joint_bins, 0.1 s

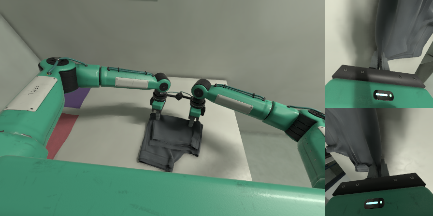R joints 60 33 -80 100 80 -91 -14, 484 -108 860, -29 6 -96, 94 -17 -29, 12. L joints 78 22 -105 91 93 -80 -32, 509 68 856, -29 6 -95, -94 16 30, 8. Torso joints 701. Base. Head 6 54. Camera 129 7 1482, 58 6 -82, 10 -100 0

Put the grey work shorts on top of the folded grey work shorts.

132 129 128 136 123 126 134 16 132 131 129 137 122 129 134 12 128 128 128 128 128 128
